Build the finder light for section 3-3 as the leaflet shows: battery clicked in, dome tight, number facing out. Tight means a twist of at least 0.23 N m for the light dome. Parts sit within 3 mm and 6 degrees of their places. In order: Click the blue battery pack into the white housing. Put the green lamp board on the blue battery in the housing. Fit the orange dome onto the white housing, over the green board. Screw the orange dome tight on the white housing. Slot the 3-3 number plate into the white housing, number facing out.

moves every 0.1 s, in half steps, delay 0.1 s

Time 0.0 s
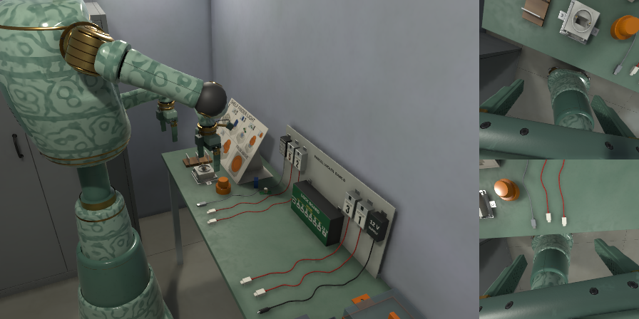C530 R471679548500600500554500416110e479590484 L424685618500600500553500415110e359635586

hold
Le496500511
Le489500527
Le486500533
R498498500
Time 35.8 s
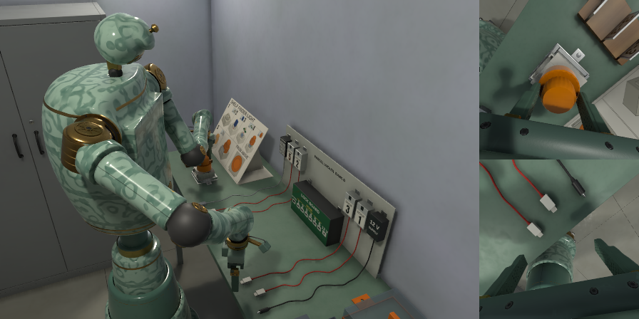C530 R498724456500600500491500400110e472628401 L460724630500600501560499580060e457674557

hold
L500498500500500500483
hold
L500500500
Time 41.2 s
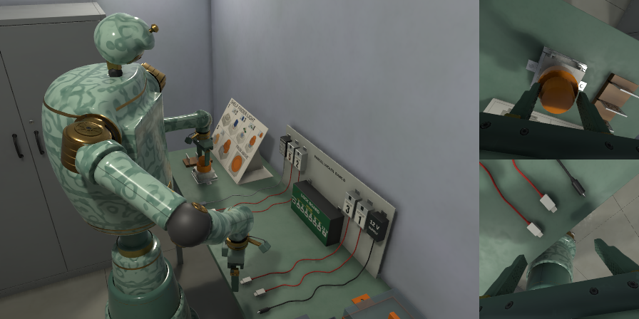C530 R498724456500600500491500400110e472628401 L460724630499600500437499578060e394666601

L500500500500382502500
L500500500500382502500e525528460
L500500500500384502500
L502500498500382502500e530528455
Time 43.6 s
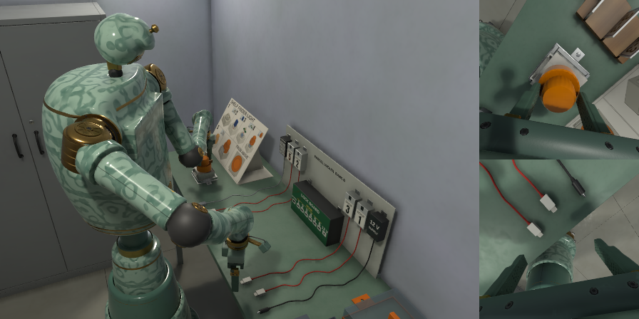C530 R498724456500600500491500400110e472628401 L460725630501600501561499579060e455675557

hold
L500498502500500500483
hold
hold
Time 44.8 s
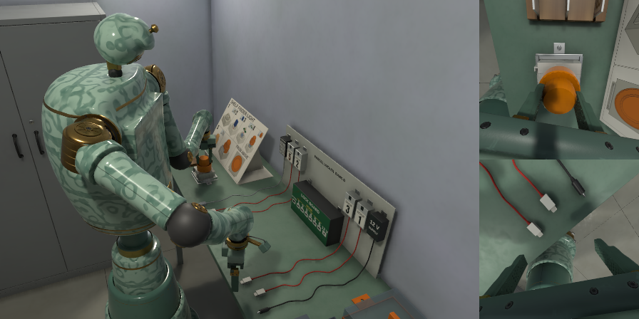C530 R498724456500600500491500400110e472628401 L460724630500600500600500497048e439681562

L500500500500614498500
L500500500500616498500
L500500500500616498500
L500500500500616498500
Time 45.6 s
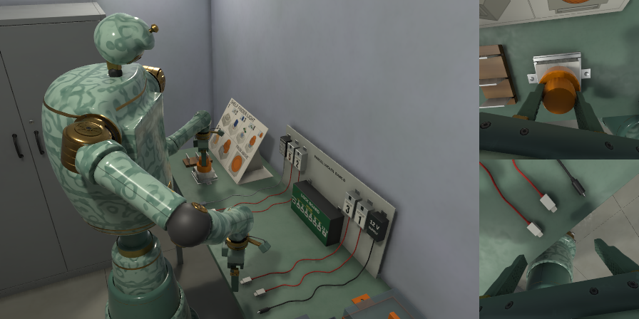C530 R498724456500600500491500400110e472628401 L460725630500600500490500401048e412681577

L498500500498556500500
L498500500498540500500
hold
hold
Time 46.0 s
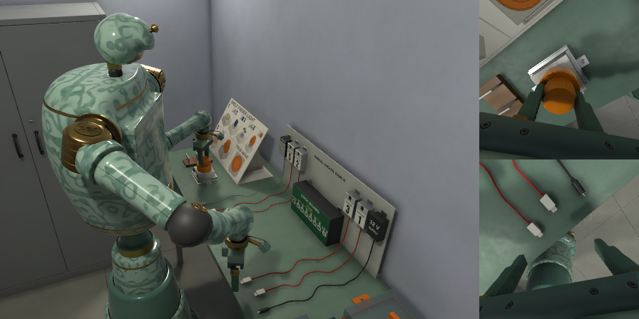C530 R498724456500600500491500400110e472628401 L460725630500600500457500410048e408679580

hold
L500500500500502500532
hold
hold
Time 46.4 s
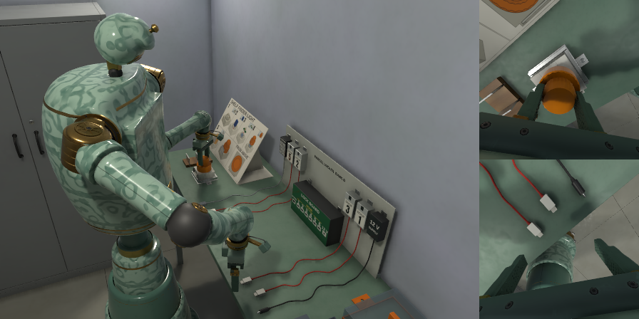C530 R498724456500600500491500400110e472628401 L460725630500600500455500410063e408679580

hold
L500494500
L498480500
L498466502
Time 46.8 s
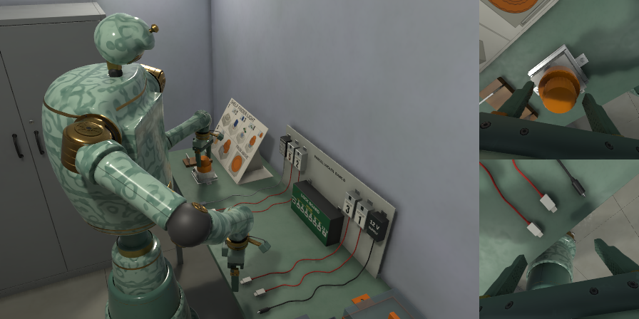C530 R498724456500600500491500400110e472628401 L460723630500600500455500411080e408679581

L497458505
L486462513
L471476528
L457494549498490502500
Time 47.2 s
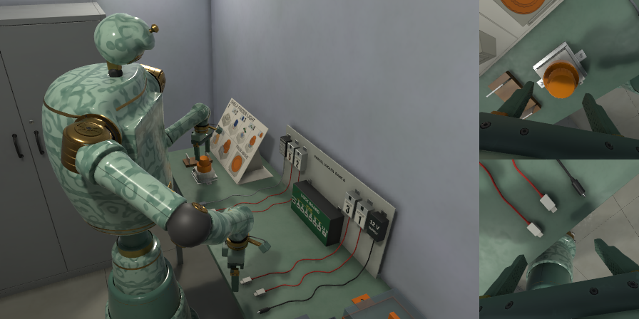C530 R498724456500600500491500400110e472628401 L457716633500600500455500411080e408679583

L450510573500468502500
L455522591500444500500
L469530598502424500500e530490539
L486534593502418500500e543490542
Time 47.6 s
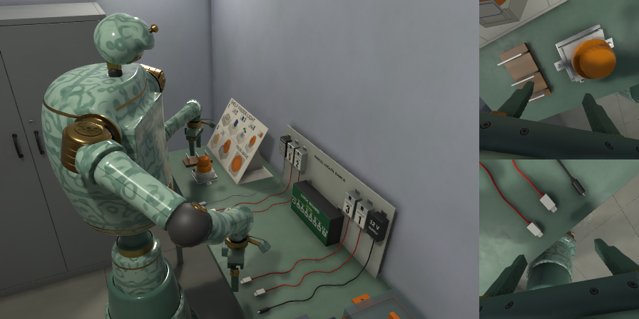C530 R498724456500600500491500400110e472628401 L448719648500600499482499402080e407677588

L499536584502424502500e546486544
L504532562502440502500
L506526538502460502500
L506518517502476500500
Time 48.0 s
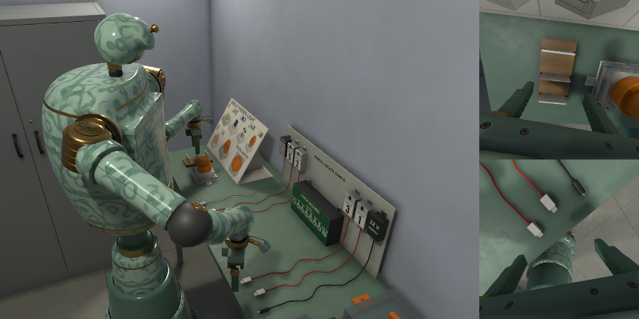C530 R498724456500600500491500400110e472628401 L447726664500600499533499406080e417673599

L503510505
L500502502
hold
hold
L502508500
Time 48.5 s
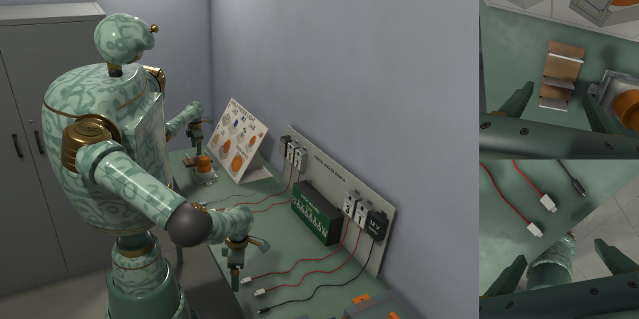C530 R498724456500600500491500400110e472628401 L448728665500600500538500407080e417673599

L502520502
L502530502502502502500
L500536502
L500532500
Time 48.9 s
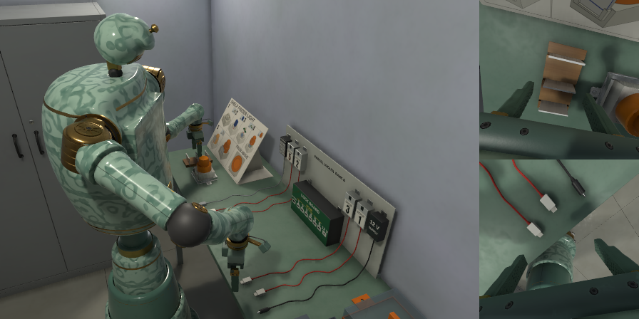C530 R498724456500600500491500400110e472628401 L448732665499600501537501407080e417673600

L500524500
L500514500
hold
hold
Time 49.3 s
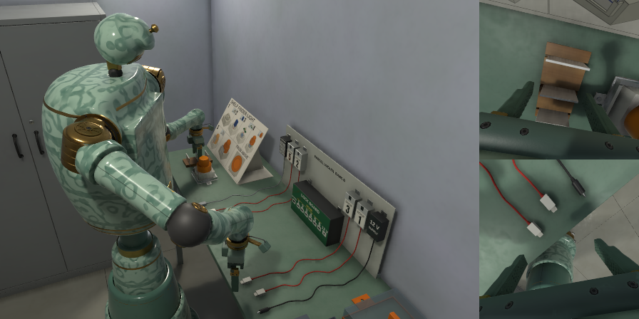C530 R498724456500600500491500400110e472628401 L448737665499600501537501407080e417673600

hold
L500498500500500498471
hold
L500500500500500500500
hold
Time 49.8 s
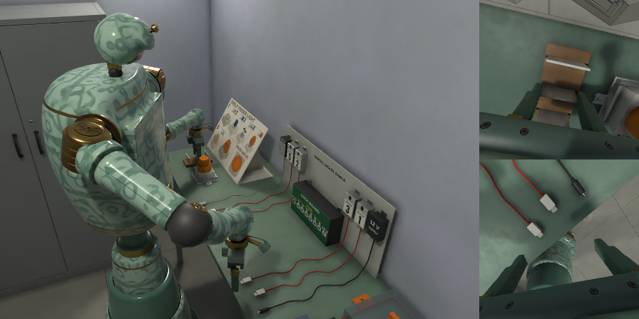C530 R498724456500600500491500400110e472628401 L448737665500600501537500407055e417673600

L500492500
L500478500
L498454498
L496428493502500502500
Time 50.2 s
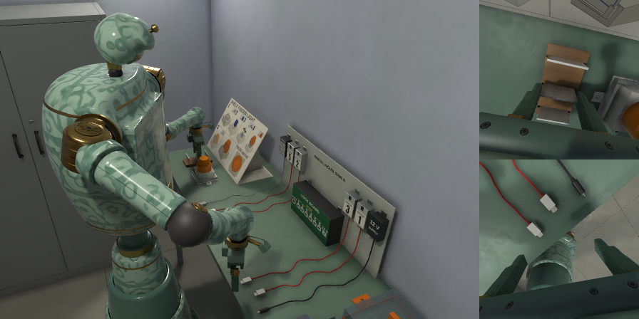C530 R498724456500600500491500400110e472628401 L449734665500600501537501407055e417673600

L492416481505498503500
L487418464507498503500
L480432441507498505500
L477452415505500505500
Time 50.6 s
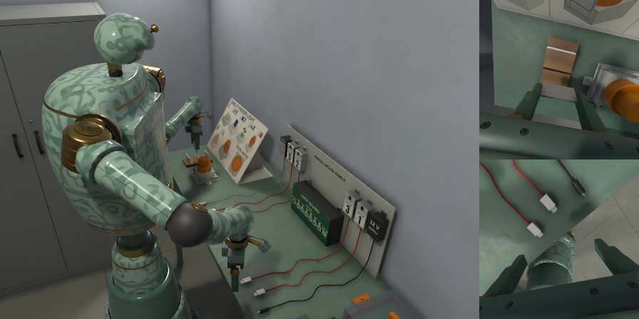C530 R498724456500600500491500400110e472628401 L447717660499600505537506407055e416675594

L479478396505500505500
L489502384505498503500
L504522389505498503500
L521534402
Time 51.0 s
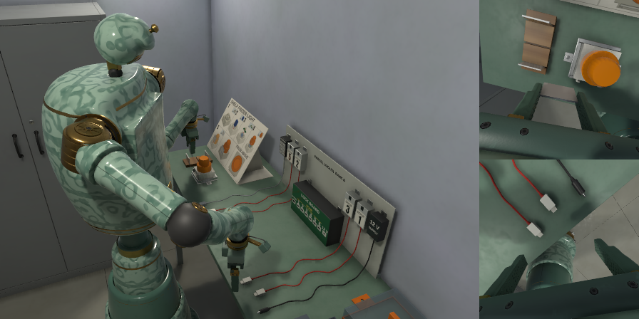C530 R498724456500600500491500400110e472628401 L444714638496599510538511408055e414681575

L527538431
L523534463
L513524485
L505510495
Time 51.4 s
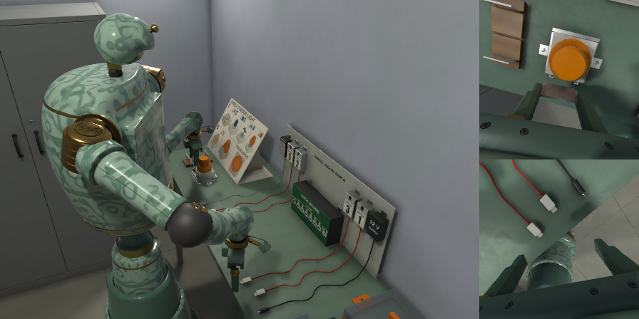C530 R498724456500600500491500400110e472628401 L449721626495599511538512408055e410682563

L500502498
hold
hold
L500502500
L502506500
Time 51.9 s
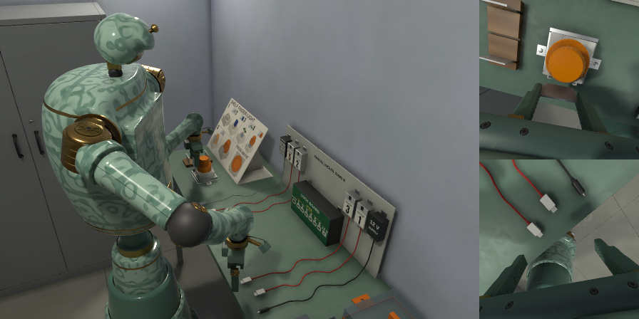C530 R498724456500600500491500400110e472628401 L449722626495599511538512408055e410682563

L502510502500502500500
L504510501
L504510501
L504510499
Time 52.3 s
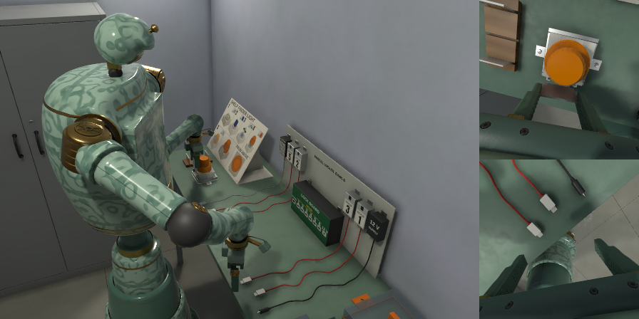C530 R498724456500600500491500400110e472628401 L450724626495599511537512408055e409682563

L500510500
L500510500500502498500
L500510500
L500510498500500500500
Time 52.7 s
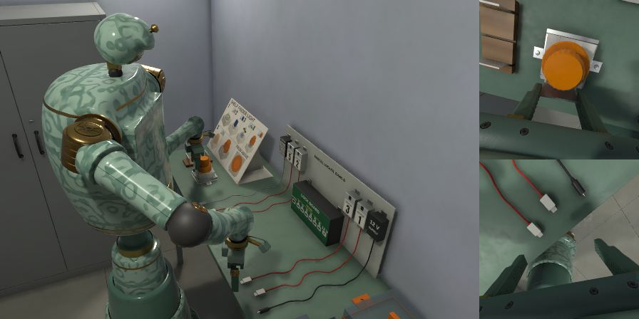C530 R498724456500600500491500400110e472628401 L450726626495599511537511408055e408682564

L499508496
L501508496
L500508498498500498500
L498508502493500497500
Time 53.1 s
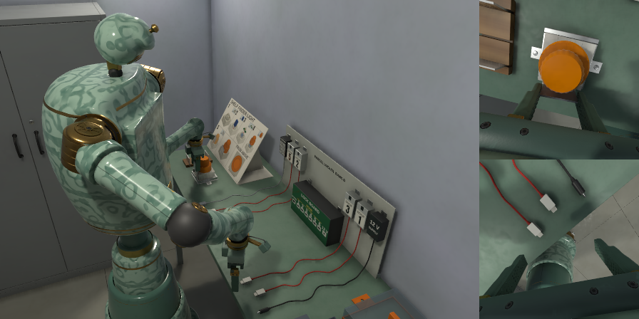C530 R498724456500600500491500400110e472628401 L450728625495599510537511408055e407681564

L499508504491500498500
L498508502491500498500
L498508502491500496500
L498510502491500496500
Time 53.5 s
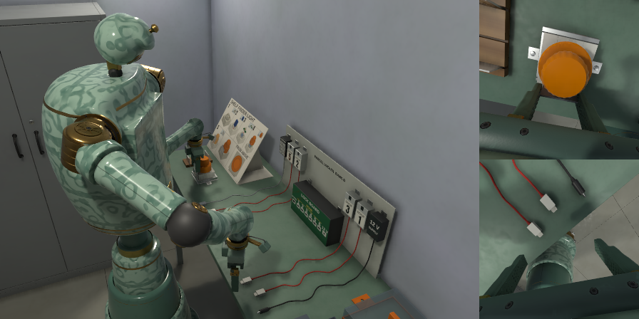C530 R498724456500600500491500400110e472628401 L450730626498600504537505407055e408682566

L498510502
L498510502
hold
hold
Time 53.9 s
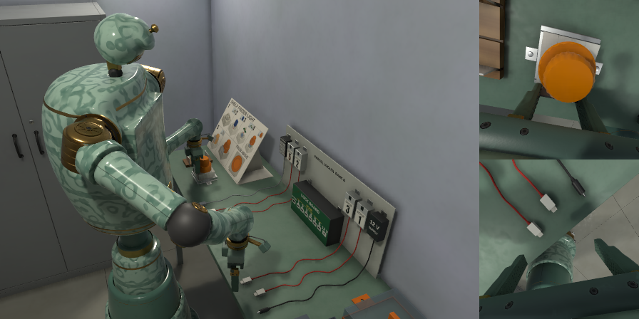C530 R498724456500600500491500400110e472628401 L450732626499600501537501407055e408682567

hold
hold
L500500500500500500540
L500500500500500500540
L500500500500500500540
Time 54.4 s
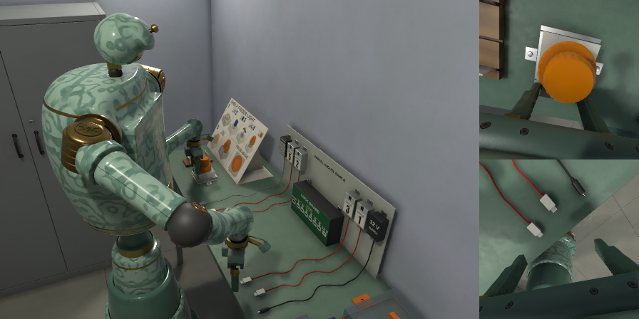C530 R498724456500600500491500400110e472628401 L450732626500600501537501407076e408681567

hold
hold
hold
L500496500
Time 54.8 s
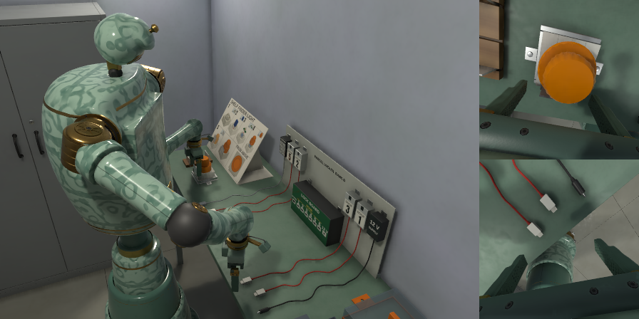C530 R498724456500600500491500400110e472628401 L450732626500600501537501407101e408682567

L500484500
L498470500
L489462506
L479460517
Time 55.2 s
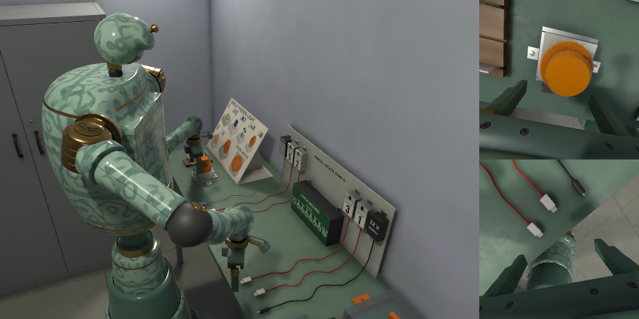C530 R498724456500600500491500400110e472628401 L450728626500600501537501407101e409682566

L462460536
L454460556
L468460572498500500500
L492464581
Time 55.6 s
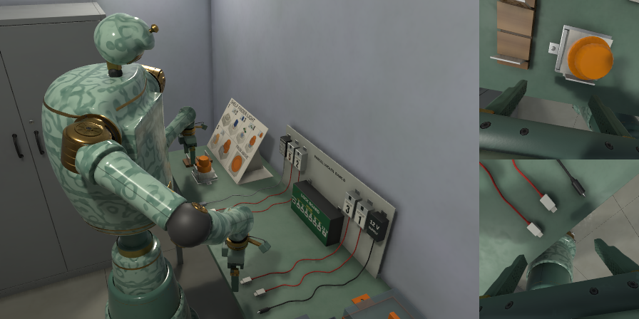C530 R498724456500600500491500400110e472628401 L442720635500600501537501407101e409681570

L524468581
L545472571
L546480548
L534488526
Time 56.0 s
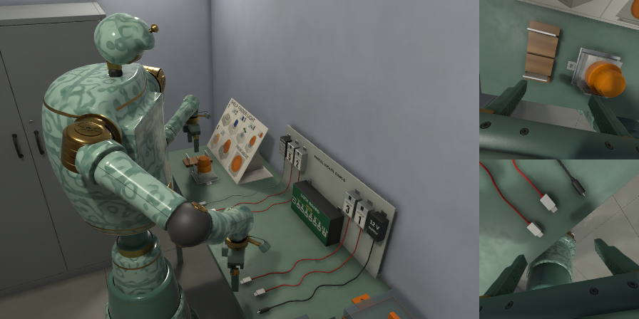C530 R498724456500600500491500400110e472628401 L447713651500600500537500407101e416679586

L516496511
L505498503
hold
hold
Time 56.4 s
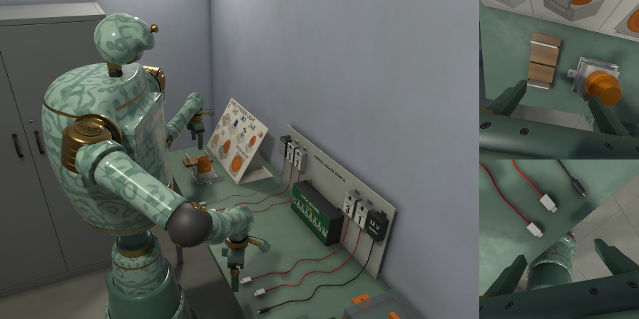C530 R498724456500600500491500400110e472628401 L450712653499600500537500407101e419677591

hold
hold
hold
hold
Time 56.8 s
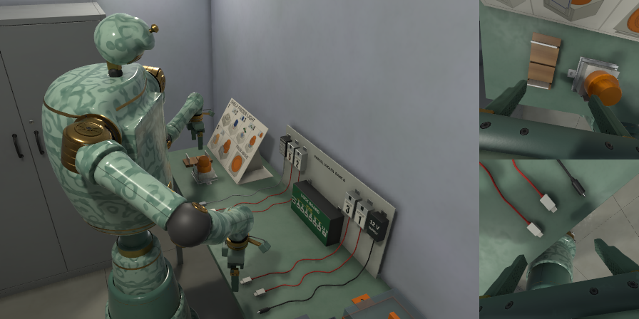C530 R498724456500600500491500400110e472628401 L450712653500600500537500407101e419677590

hold
hold
hold
hold
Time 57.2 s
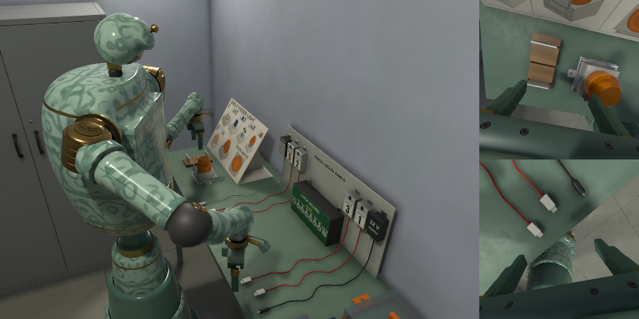C530 R498724456500600500491500400110e472628401 L450712653500600500537500407101e419677590

done
